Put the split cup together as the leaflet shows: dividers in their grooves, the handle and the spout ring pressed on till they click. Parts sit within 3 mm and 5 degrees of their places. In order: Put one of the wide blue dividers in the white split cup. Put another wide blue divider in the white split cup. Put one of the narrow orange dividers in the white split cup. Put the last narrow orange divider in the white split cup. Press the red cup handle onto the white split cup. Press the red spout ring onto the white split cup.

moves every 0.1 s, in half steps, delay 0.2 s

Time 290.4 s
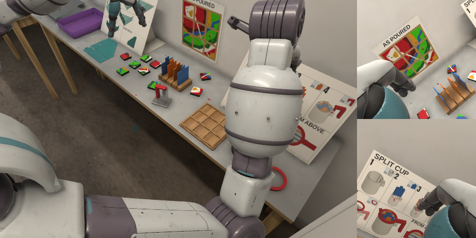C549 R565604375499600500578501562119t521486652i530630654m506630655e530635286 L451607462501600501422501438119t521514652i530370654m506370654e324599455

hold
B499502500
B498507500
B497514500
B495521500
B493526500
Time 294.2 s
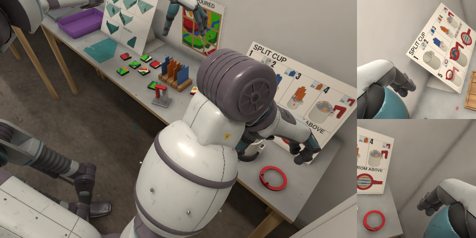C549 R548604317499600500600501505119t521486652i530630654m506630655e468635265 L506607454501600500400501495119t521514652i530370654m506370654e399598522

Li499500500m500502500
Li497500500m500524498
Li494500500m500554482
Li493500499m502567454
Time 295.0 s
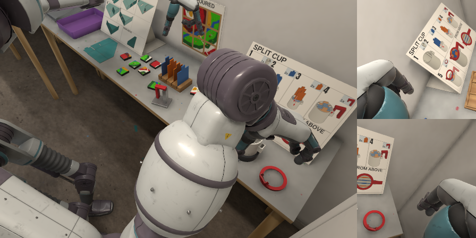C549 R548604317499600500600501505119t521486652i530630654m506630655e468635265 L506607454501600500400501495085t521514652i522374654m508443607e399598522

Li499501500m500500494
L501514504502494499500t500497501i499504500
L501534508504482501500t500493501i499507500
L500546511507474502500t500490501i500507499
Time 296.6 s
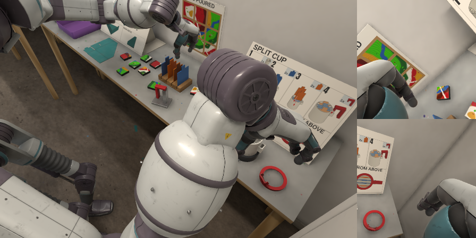C549 R548604317499600500600501505119t521486652i530630654m506630655e468635265 L507635462488599512428499431032t522478653i522407655m508445593e413613512

L500534511t500496500i500501500m500500501e507464512
L499522504500498500500t500494499i500504499m500500501e498488505
L499514503t500497500i500499500
L500504500
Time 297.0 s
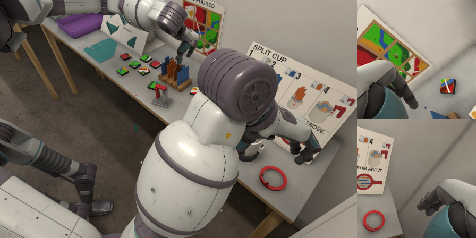C549 R549604317499600500600501505119t521486652i530630654m506630655e468635265 L508643464483598513438500422028t521476653i522411655m509445593e417603515

hold
hold
hold
L500502500
L497520497t500496500i500503500
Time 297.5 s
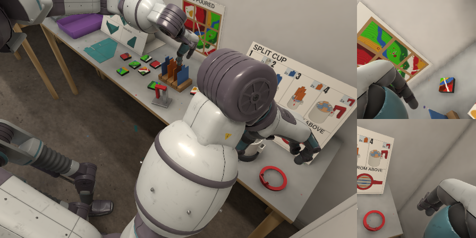C549 R548604317499600500600501505119t521486652i530630654m506630655e468635265 L508644464484598513438500422025t521474653i522411655m508446593e417603515

L495536491501502497500t500495500i500504500
L495538493i500504500
L497528497t500496500i500504500
L499516498t500496500i501504500
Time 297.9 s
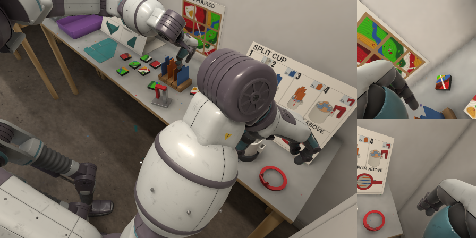C549 R548604317499600500600501505119t521486652i530630654m506630655e468635265 L507649463484598513437501422020t521470653i522413655m508446592e416605515

L500506500t500496500i501504500
Lt500496500i501504500
Lt500496500i500504500
Lt500496500i500504500
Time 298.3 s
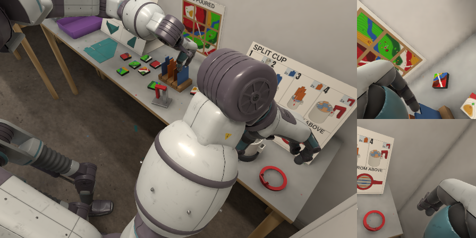C549 R548604317499600500600501505119t521486652i530630654m506630655e468635265 L507652463485598513437501422014t522466653i523418655m508446592e415606515

Lt500496500i500504500
Lt499500500i500501500
Lt500496499i500503499m500500499
Lt501493498i501507498m500500496
Lt501490497i501508497
L500496500i501508498m500500496
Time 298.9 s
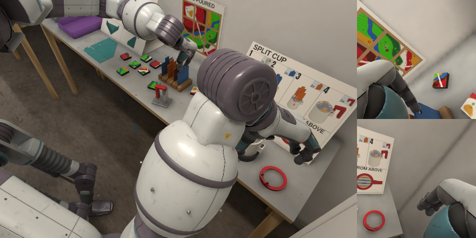C549 R548604317499600500600501505119t521486652i530630654m506630655e468635265 L507652463485598513437501422010t521463654i523421655m508446592e415606515

L500476500i501509498m500500496
L503454497m500500496
L513450483m500500496e529490492
L519460465499502503500m500500496e547484488
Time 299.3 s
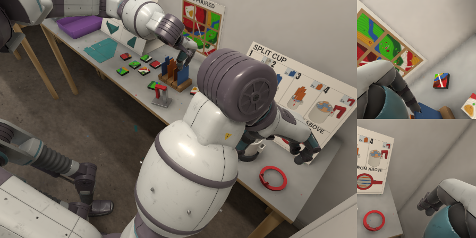C549 R548604317499600500600501505119t521486652i530630654m506630655e468635265 L507650463485598513437501422007t522461653i523422655m509445587e415605515

L527464456e558462490
L538468440501514502500m500500496e565464485
L552468413500534500500e570486471
L559476394498550501500e571504460
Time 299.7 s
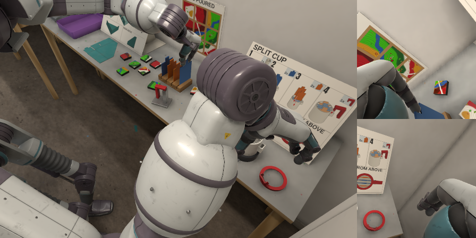C549 R548604317499600500600501505119t521486652i530630654m506630655e468635265 L510641457484598513436500423008t522462653i523422655m509445583e424601513

L564476390498560501500m500499498e564504460
L564478390500562500500e560500459
L563480390500562500500e558498460
L563478390497564499500e553496460
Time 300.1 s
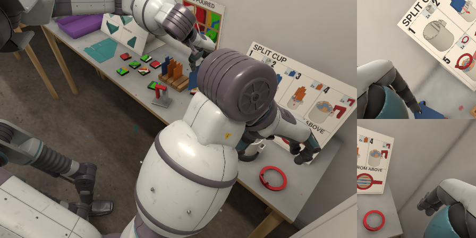C549 R548604317499600500600501505119t521486652i530630654m506630655e468635265 L523634436489598518414500448008t522462653i523422655m509445580e439599505

L563480390497564499500e552498460
L565478392497562499500e552496456
L563480390497562499500e551494454
L563478392497564499500
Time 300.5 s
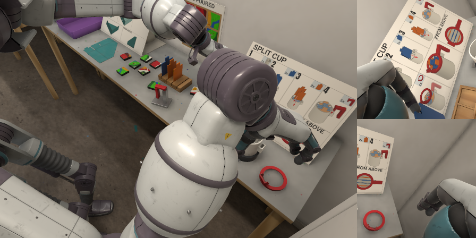C549 R548604317499600500600501505119t521486652i530630654m506630655e468635265 L536630412498597523400499492008t522462653i523422655m509444579e452598495

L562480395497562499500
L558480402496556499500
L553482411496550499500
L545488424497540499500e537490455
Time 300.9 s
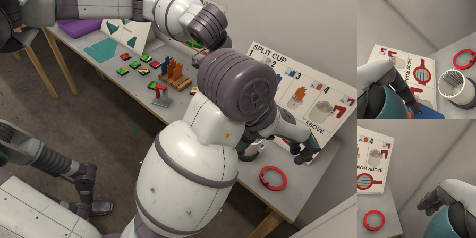C549 R548604317499600500600501505119t521486652i530630654m506630655e468635265 L550625389507597523407498537008t522462653i523422655m509444578e464596484

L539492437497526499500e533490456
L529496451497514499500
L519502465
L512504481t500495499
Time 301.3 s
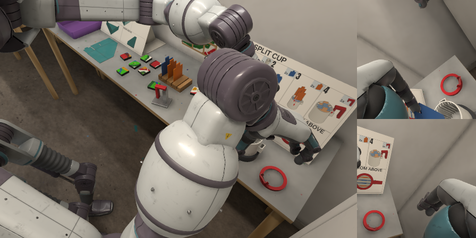C549 R548604317499600500600501505119t521486652i530630654m506630655e468635265 L560622372513597519422498563008t522462653i523422655m509444578e474594473

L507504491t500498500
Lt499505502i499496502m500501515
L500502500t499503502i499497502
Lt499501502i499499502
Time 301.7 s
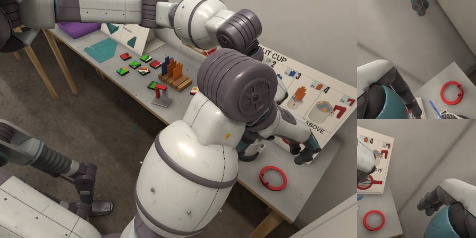C549 R548604317499600500600501505119t521486652i530630654m506630655e468635265 L563623366513597518424498564000t522453651i525430653m509444578e476595468

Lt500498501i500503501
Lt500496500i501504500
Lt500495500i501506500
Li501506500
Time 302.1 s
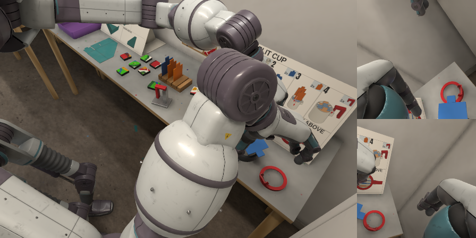C549 R548604317499600500600501505119t521486652i530630654m506630655e468635265 L563623366514597518424499564000t521456653i524428655m509445593e476595468

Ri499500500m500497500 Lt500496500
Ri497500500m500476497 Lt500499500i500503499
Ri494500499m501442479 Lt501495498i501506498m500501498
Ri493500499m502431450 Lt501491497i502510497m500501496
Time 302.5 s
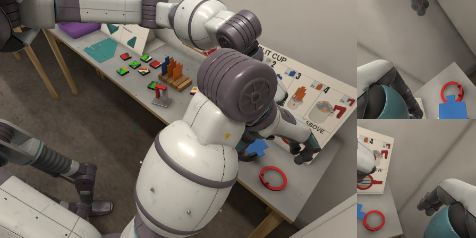C549 R548604317499600500600501505119t521486652i530630654m506630654e468635265 L563623366514597518423499564000t521452653i525433656m509445593e476595468

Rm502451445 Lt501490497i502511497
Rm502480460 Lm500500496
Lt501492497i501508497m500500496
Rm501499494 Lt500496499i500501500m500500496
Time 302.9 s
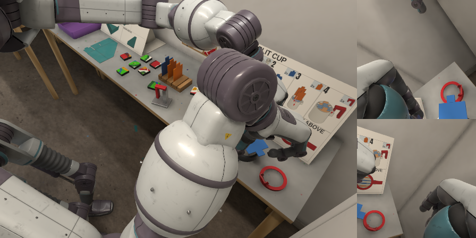C549 R548604317499600500600501505087t521486652i523629653m507558610e468635265 L563623366514597518423499564000t522451653i526436655m509446590e476595468

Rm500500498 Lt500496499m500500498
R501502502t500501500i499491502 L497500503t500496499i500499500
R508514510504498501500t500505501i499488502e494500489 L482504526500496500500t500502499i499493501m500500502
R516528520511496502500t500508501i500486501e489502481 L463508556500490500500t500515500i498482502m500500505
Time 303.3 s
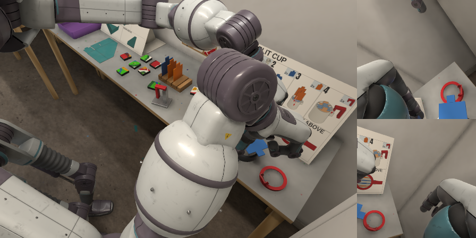C549 R548604317499600500600501505085t521486652i522629653m509554593e468635265 L563623366514597518423499564000t521452653i526436655m509446586e476595468

R518534526516496503500t500510501i500488500e487512492 L446512581500478500500t500522500i497474502m500500507
R516534528520496501500t500511500i500489500 L438516594500466500500t500520500i497475500
R518536527522494503500t500511500i500490500 L432516601500458500500i498484498
R520536525522494503500t500511500i500489500 L431516603501454502500t500504500i499494498
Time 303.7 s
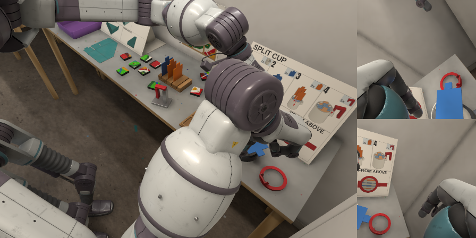C549 R551609320498600507600502507070t522494653i522614654m508554593e466636263 L556625377512597519418499558008t521464653i524424658m509446590e469596477

R521538522523494505500t500511500i500489500 L431516603501452502500e436500565
R521536522523494505500t500511500i500489500 L433516603501450502500e437496561
R520538525523494505500t500511500i501489500 L431516603501450502500t500499500e436496557
R520536525525494504500t499511500i500495500 L432516605501450502500e434496553
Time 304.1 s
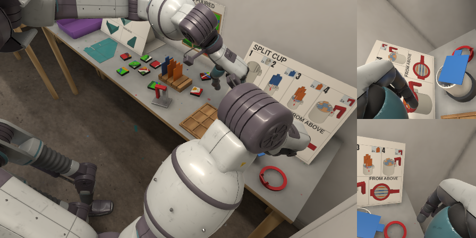C549 R555617327495597523599503512050t522507653i521600654m508554593e462642267 L541628399506598521404500528027t521475653i522410655m509446593e455598493

R520538525525494504500t499511500i500496500 L430518606503450501500e432494552
R521538524523494505500t500501500i500497500 L432516605503450501500e430490548
R521538524523494505500t501511499i502485498m500500497 L432516605501450502500e430488547
R521538524523496505500t501500500i500499500m500501500 L432516605501450502500e427484545
